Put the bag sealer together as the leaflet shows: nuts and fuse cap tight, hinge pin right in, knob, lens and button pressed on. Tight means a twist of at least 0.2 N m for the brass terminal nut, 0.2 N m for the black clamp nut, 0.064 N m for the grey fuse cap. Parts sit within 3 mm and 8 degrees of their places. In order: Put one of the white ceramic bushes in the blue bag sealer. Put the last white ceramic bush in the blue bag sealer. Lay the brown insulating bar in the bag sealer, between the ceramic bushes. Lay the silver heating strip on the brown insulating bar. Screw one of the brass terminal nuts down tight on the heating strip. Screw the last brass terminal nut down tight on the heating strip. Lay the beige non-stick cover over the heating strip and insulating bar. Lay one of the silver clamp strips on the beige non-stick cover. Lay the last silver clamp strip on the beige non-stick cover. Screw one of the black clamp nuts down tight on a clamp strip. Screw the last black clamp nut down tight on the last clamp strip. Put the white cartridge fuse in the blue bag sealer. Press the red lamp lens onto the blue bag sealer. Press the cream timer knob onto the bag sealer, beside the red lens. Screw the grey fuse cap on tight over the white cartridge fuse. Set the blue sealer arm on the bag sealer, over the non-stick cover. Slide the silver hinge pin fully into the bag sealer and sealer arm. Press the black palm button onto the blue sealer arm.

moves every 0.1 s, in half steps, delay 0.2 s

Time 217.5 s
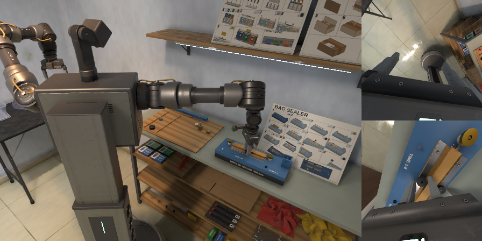C531 R591701497500600500472500596031e569595453 L313632584500600500600500504110e292553526

R500500500500392500500e501490509
R500498500500392500500
R500500500500392500500
R499500498500390500500
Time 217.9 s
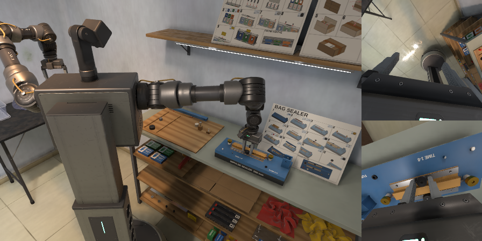C531 R591700497500600500407500537031e569592455 L313632585500600500600500504110e292553526

R500500500502390499500e500490507
R500500500502392499500
R500498500500392500500
R500498500500394500500e500490507
